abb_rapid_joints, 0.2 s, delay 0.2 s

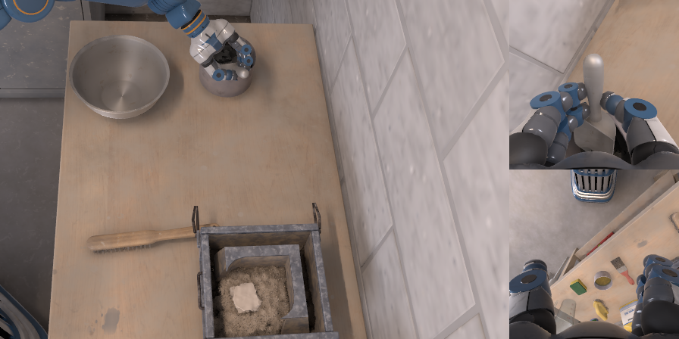R joints -25 35 8 94 -24 64 -45, 447 25 1197, 0 0 -100, 0 100 0, 115, tips 0 -72 116, 15 70 117, -15 70 117. L joints 86 62 26 41 34 43 -39, 330 821 1012, 77 21 -60, -11 -89 -45, 11, tips 0 18 116, 15 -16 117, -15 -15 117. Torso joints 316. Camera 851 60 2134, -25 45 -86, 76 64 12
T_ROB_R: MoveAbsJ [-25.1,35.4,7.5,93.7,-23.8,64.2,-45.4], vmax, fine, tool0;
T_ROB_R: g_MoveTo 114.6;
T_ROB_R: Set_thumb [0.0,-71.6,115.8];
T_ROB_R: Set_index [15.3,70.4,117.4];
T_ROB_R: Set_middle [-15.3,70.4,117.4];
T_ROB_L: MoveAbsJ [86.3,62.2,26.0,41.3,34.0,43.5,-38.7], vmax, fine, tool0;
T_ROB_L: g_MoveTo 11.4;
T_ROB_L: Set_thumb [0.0,18.2,115.7];
T_ROB_L: Set_index [15.5,-16.3,116.6];
T_ROB_L: Set_middle [-15.5,-15.3,116.5];
Set_torso [316.5];

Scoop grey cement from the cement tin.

T_ROB_R: MoveAbsJ [-25.2,35.5,7.5,93.6,-23.8,64.3,-45.3], vmax, fine, tool0;
T_ROB_L: MoveAbsJ [86.2,62.5,25.8,40.8,33.8,43.6,-38.6], vmax, fine, tool0;
T_ROB_L: g_MoveTo 0.0;
T_ROB_L: Set_thumb [1.0,4.5,107.2];
T_ROB_L: Set_index [12.6,-1.3,107.6];
T_ROB_L: Set_middle [-17.2,-6.1,110.9];
